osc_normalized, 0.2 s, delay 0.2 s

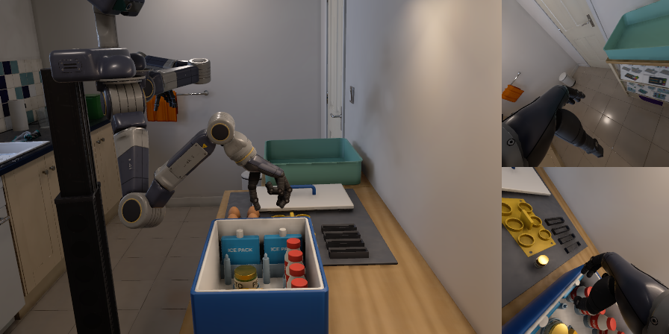R 437 -385 214, 1 -12 -99, 99 15 -1, 47, tips 15 16 124, 24 78 125, 6 78 126, -10 40 66, -21 39 59. L 162 628 353, 0 0 -100, -71 -71 0, 96, tips 15 12 123, 21 -106 124, 4 -106 125, -13 -107 122, -28 -104 102. Base. Camera 236 -1447 612, 14 95 -27, 99 -16 -4

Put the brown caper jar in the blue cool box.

[0.089, 0.195, -0.176, 0.042, 0.007, 0.012, 0.03, 0.000, 0.000, 0.000, 0.000, 0.000, 0.000, 0.000, 0.000, 0.000, 0.000, 0.000, 0.000, 0.000, 0.000, 0.000, 0.000, 0.002, -0.001, 0.000, 0.000, 0.000, -1.00, 0.000, 0.000, 0.000, 0.000, 0.000, 0.000, 0.000, 0.000, 0.000, 0.000, 0.000, 0.000, 0.000, 0.000, 0.000, 0.000, 0.000, 0.000]
